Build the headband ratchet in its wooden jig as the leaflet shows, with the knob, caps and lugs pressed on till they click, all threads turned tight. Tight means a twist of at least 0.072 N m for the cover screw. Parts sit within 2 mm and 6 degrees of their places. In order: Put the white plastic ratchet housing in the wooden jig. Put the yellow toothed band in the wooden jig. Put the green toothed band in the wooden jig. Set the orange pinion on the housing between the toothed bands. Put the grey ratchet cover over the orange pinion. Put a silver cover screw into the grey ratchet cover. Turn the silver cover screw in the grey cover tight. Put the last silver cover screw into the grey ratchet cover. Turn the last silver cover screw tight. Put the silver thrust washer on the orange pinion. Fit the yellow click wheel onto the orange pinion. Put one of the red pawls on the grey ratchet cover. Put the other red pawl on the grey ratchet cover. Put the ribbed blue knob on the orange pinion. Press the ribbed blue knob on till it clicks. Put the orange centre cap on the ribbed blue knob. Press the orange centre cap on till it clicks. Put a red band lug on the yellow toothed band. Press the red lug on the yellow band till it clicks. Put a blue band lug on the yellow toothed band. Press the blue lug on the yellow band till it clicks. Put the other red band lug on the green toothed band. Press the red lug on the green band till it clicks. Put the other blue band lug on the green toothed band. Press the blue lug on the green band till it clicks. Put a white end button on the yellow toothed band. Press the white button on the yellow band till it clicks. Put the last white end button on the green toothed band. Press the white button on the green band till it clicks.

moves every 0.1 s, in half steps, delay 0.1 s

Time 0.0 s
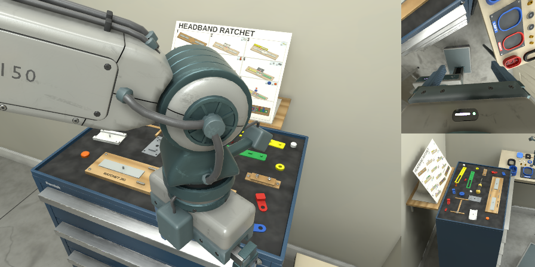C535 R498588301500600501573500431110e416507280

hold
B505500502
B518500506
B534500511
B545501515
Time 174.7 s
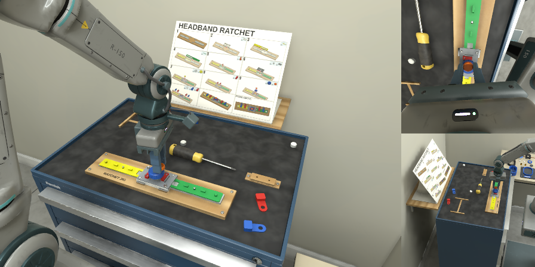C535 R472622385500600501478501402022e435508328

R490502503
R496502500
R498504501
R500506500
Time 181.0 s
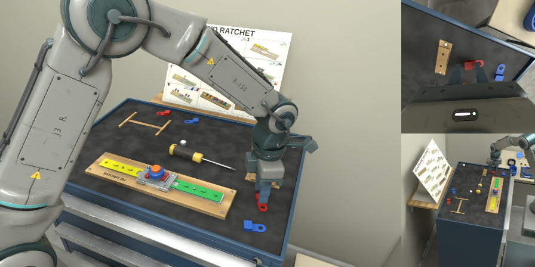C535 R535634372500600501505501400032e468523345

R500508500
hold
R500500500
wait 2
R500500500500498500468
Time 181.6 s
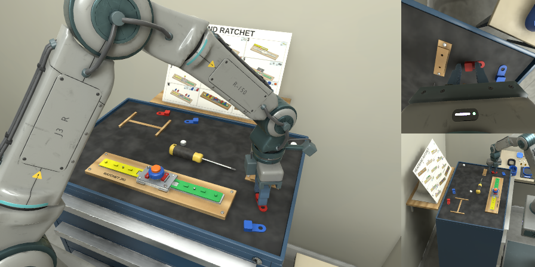C535 R535635372501600501505501400032e469524346

hold
hold
hold
R497486499
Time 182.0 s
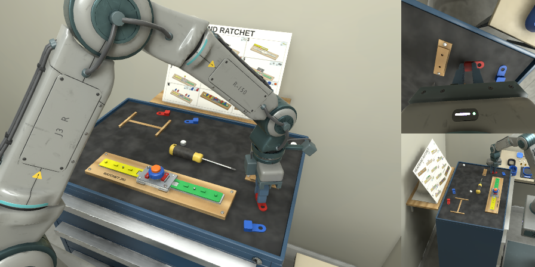C535 R535635372500600501506501400017e469524346

R494462501500498500500
R474442506500476500500
R446434513500444500500
R425442519500422500500
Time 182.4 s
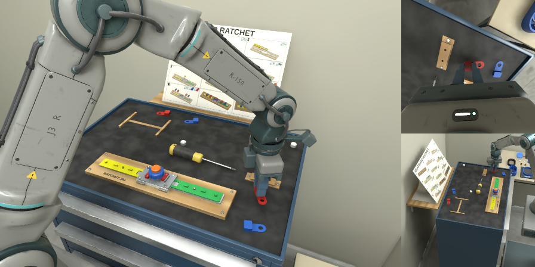C535 R531626373501600501519501402017e462518341

R413460522500416500500
R405480524498416501500
R401492526498414501500
R400498527500414500500
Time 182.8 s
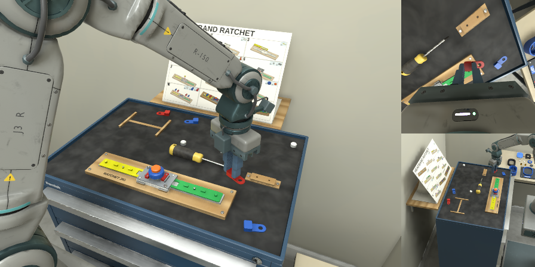C535 R514619377501600501568500426017e453513335

R401500526501416502500
R401500526501416502500
R400500527498414501500
R400500527500414500500
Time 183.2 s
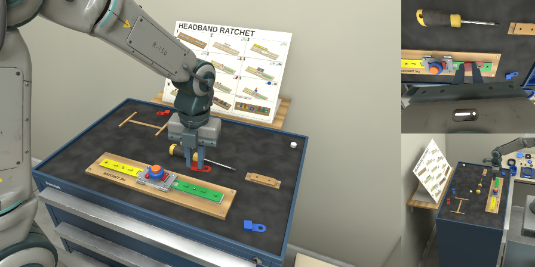C535 R489619384500600501600500490017e442509328

R400500527500416500500
R401500526500416500500
R401502526500416500500
R406510526500416500500
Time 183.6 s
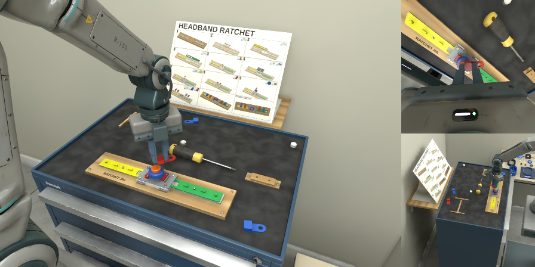C535 R468619389501600501585499552017e435508326

R412524525500418500500
R431538518498432501500
R459544511500454500500
R482534504501474502500
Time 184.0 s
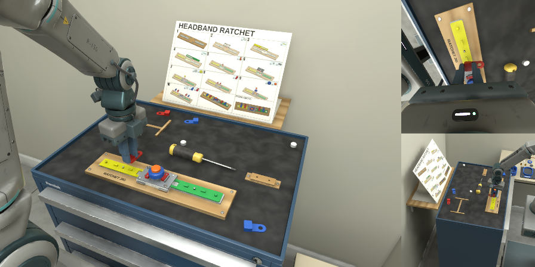C535 R451625394501600500545499589017e435509330

R495514503501490502500
R500502500500498500500
hold
hold
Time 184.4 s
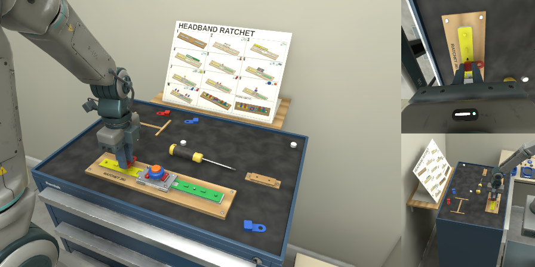C535 R449628394501600501538499593017e436509331

hold
hold
R502500499
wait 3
R505500497
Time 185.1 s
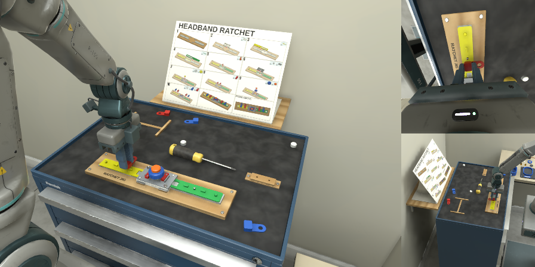C535 R450628394501600501538499593017e436509331

R509500496
R509502496
R507504497
R504506498
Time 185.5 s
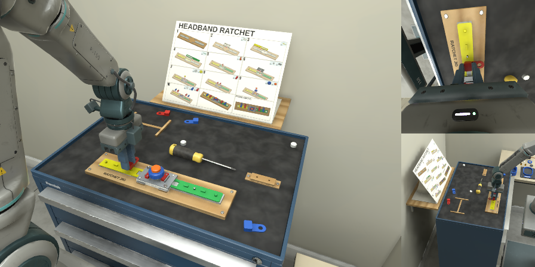C535 R451628393501600501538499593017e436509331

R502506499
R500506500
R500508500
R500508500
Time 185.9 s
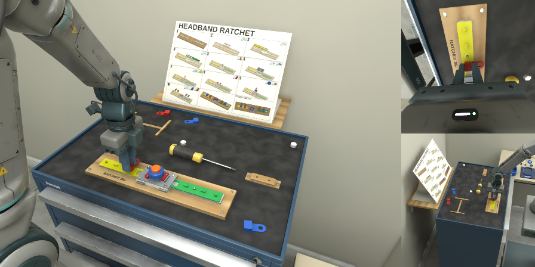C535 R451630393501600501538499593017e437509332

R500506500
hold
hold
R500502500500500500510
R500502500500500500507
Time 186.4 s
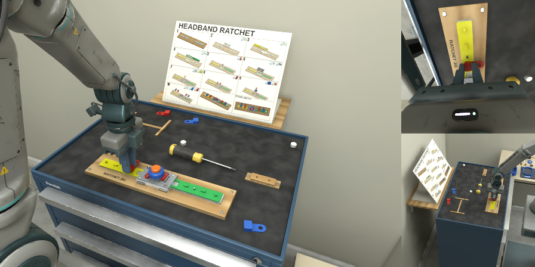C535 R451630393501600501538499593017e437509333

hold
hold
R500496500
R500486500
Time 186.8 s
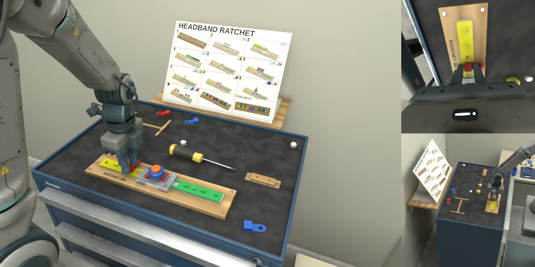C535 R451631393501600501538499593024e437509333

R500482500
hold
R500496500
hold
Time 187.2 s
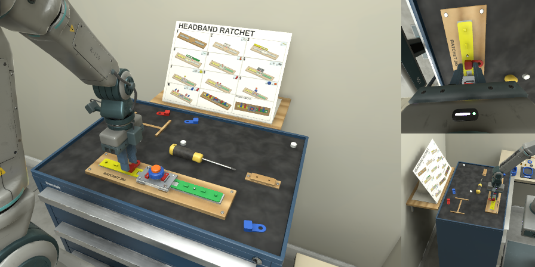C535 R451628393501600501538499593024e436509331

R500500500500500500484
hold
hold
hold
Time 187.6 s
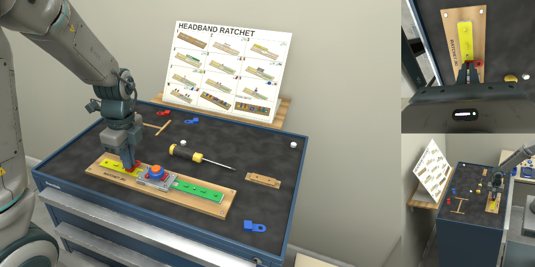C535 R451628393501600501538499593006e436509331

R500504500
R500510500
R500518500
R500522500
R500530500
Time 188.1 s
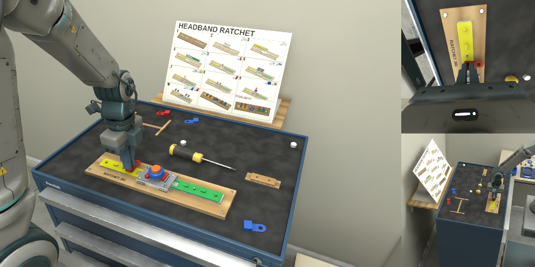C535 R451629393501600501538499593006e437509332

R500536500
R500536500
R502502504
hold
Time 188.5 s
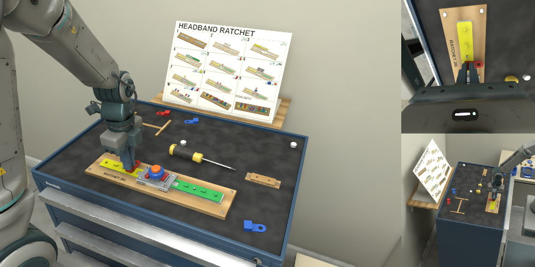C535 R451629393501600501538498593006e437509333

R501504502502500499500
R499502498
hold
R499500498
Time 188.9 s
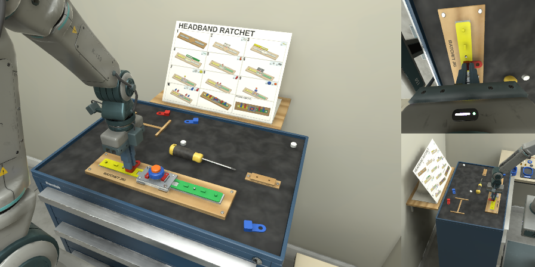C535 R452629394501600501538498593006e437509332

R506482495500504500500
R517460489498510501500
R543452475498524501500
R571460459500536500526
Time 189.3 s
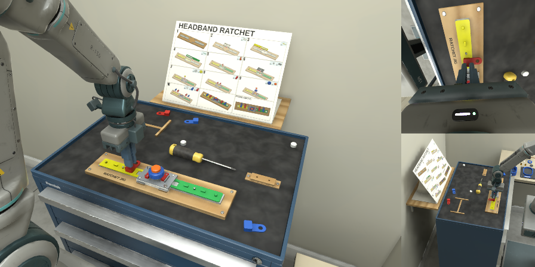C535 R453625393501600501541499591006e435508329

R590478447501544502500
R595494443501546502500
R597500444500546500500
R596500442499546498500
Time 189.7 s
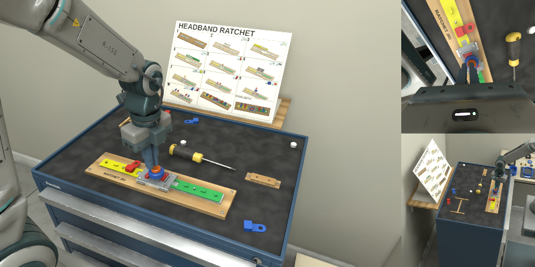C535 R473620381500600501570499571006e436507322

R596500442499546498500
R596500442500548500500
R597500444500546500500
R597500444500546500500
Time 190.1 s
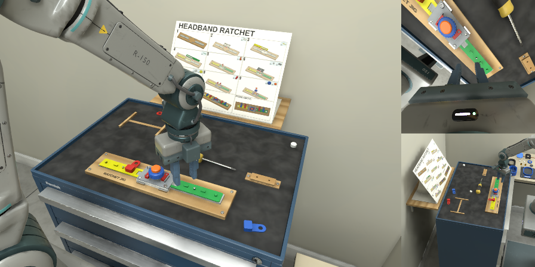C535 R495620368500600501591500542032e442508323

R595502443497546499500
R595506443497546499500
R586522449500544500500
R573538458500540500500
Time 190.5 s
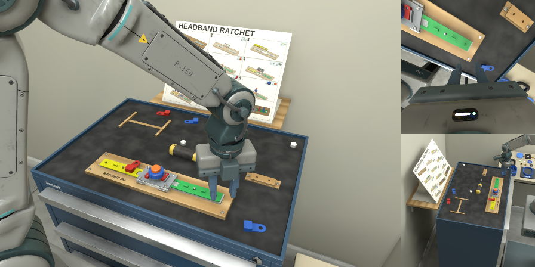C535 R515621356500600501600500509032e453511326

R548544475499528498500
R525540488499518498500
R508526494
hold
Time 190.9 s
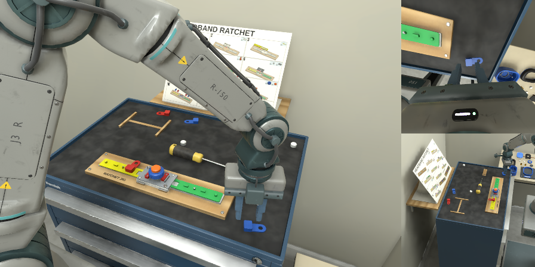C535 R524630351500600501599500489032e461515330

hold
hold
hold
hold
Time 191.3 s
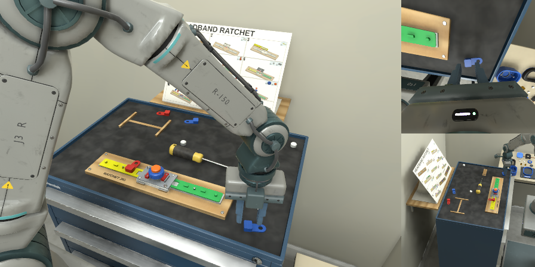C535 R525630351500600501599500490032e461515329

R499510503502502499500
R499520503
R500520500
R500516500
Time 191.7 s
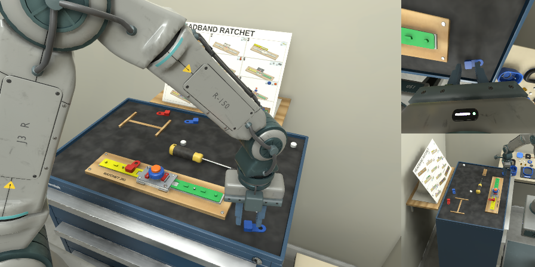C535 R525633351500600501599500489032e463516330

R498512501
R498510501
hold
hold
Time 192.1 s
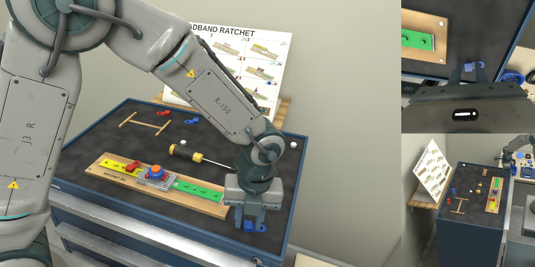C535 R524635351500600501599500489032e464516331

hold
R500500500500500500468
hold
hold
hold
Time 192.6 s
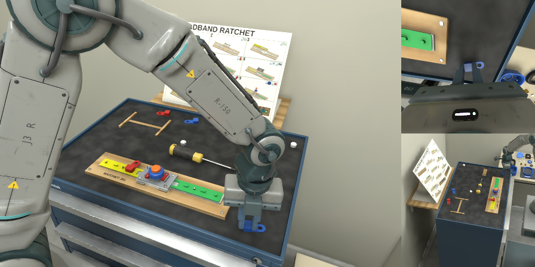C535 R524635351500600501599500489017e464516331

R498486501
R495460503500498500500
R475440512500488500500
R449432527500474500500
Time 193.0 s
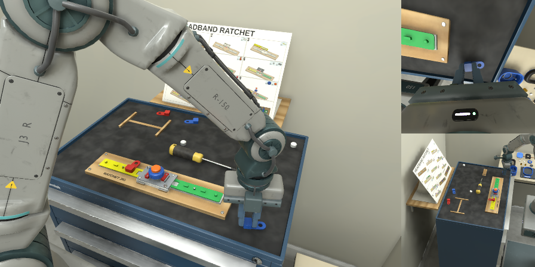C535 R524631352500600501599500489017e461515330

R424442541500464500500
R409462551500460500500
R402480554498458501500
R401492557498458501500
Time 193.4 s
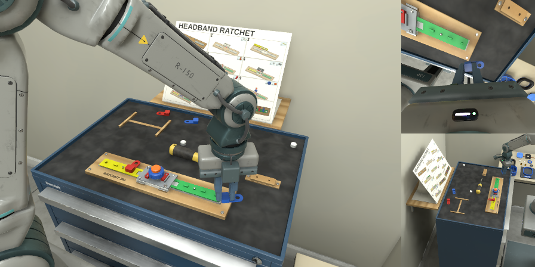C535 R506619361501600501598499518017e444509323

R398500556500458500500
R398502556501460502500
R398500556501460502500
R401500557501458502500
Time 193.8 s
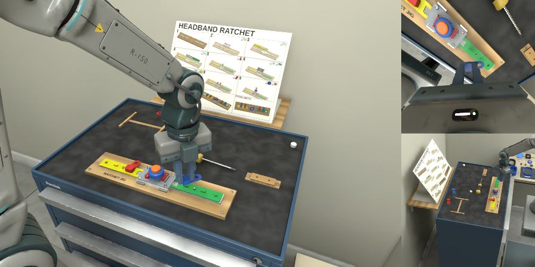C535 R487619372501600501590499544017e437507321

R400500555500458500500
R398500556500458500500
R398500556501460502500
R399500558501460502500
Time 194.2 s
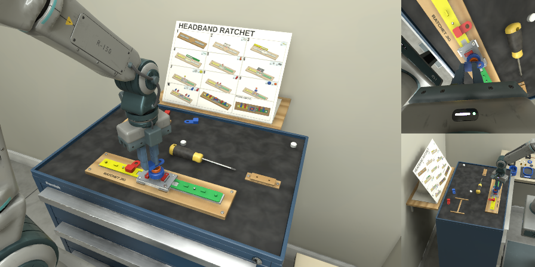C535 R465619384501600501572499570017e433507321

R406510554500460500500
R414526548500462500500
R435538536501470502500
R461542521501480502500
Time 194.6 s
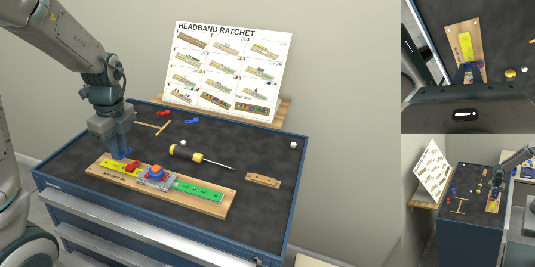C535 R442622396501600500545499589017e433508330

R484534508501488502500
R496516502
R500502500
hold
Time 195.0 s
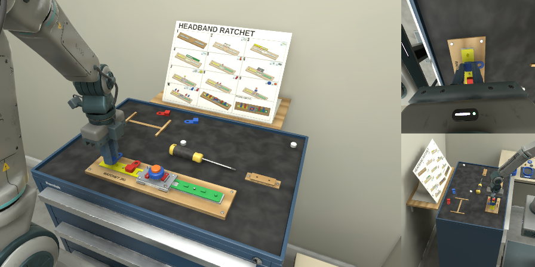C535 R439628398500600501538499592017e434509334

hold
R506500499
R512502497501502497500
R512504497
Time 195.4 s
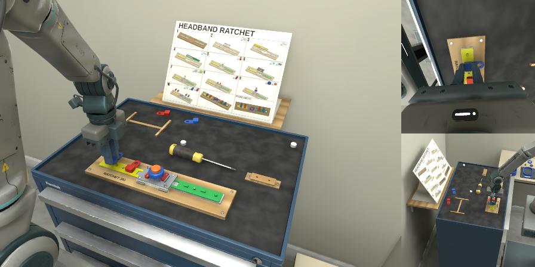C535 R440628398500600501539499592017e434509334

R505504497
R504504498
R502504499
R500506500
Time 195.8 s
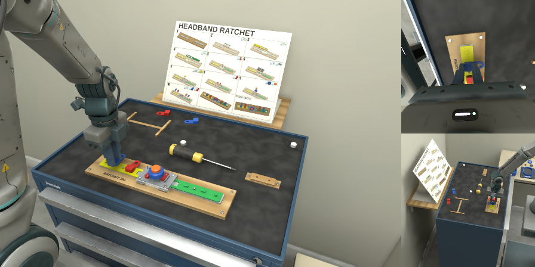C535 R441629397501600501539498592017e435509334

R500508500
R500508500
R500506500
hold
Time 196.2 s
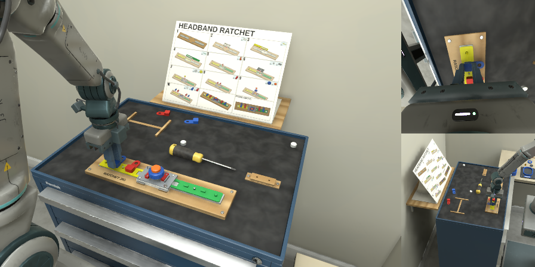C535 R441631397501600501539498592017e435510335

hold
R500502500500500500510
R500502500500500500507
hold
hold
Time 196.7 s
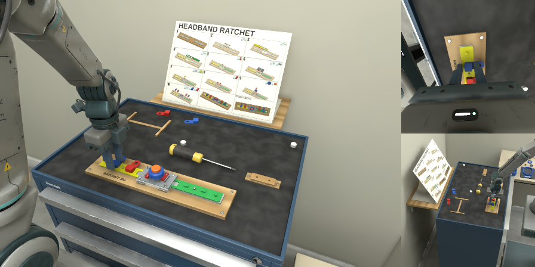C535 R441631397501600501539499592024e435510335

R500494500
R500486500
R500484500
R502490499
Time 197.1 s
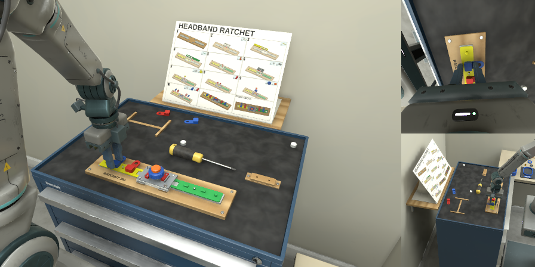C535 R441629398501600501539498592024e434509334

R502496499
R500498500
hold
R500500500500500500483
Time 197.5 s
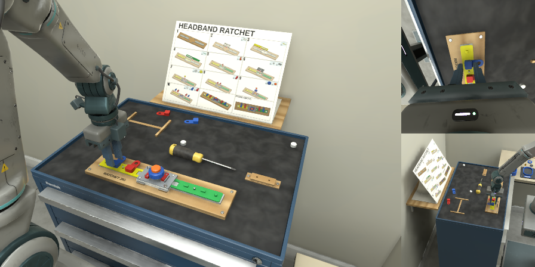C535 R441628397501600501539499592024e434509333

hold
hold
hold
R500504500
R500510500
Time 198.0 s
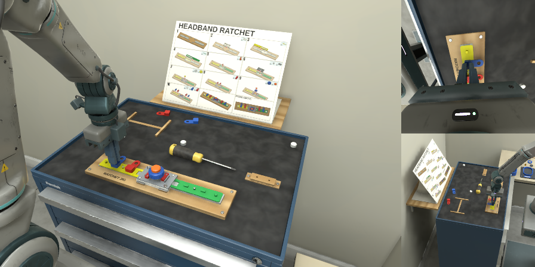C535 R441628397501600501539499592005e434509334

R500518500
R500522500
R500530500
R500536500
